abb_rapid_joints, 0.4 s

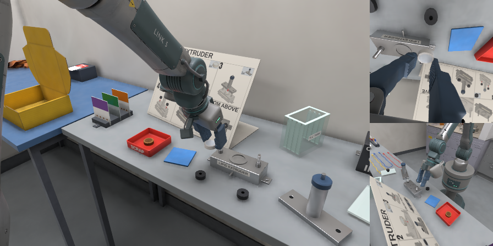R joints 15 16 116 2 19 11, 592 -148 98, 47 -12 -87, 43 90 11, 33. Torso joints 32. Camera -7 -267 473, 84 26 -47, 28 -96 -4
MoveAbsJ [15.0,16.2,115.5,1.6,18.9,10.8], vmax, fine, tool0;
g_MoveTo 32.8;
Set_torso [31.5];

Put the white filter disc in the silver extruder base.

MoveAbsJ [21.1,20.1,109.6,-0.6,20.9,12.9], vmax, fine, tool0;
g_MoveTo 27.0;
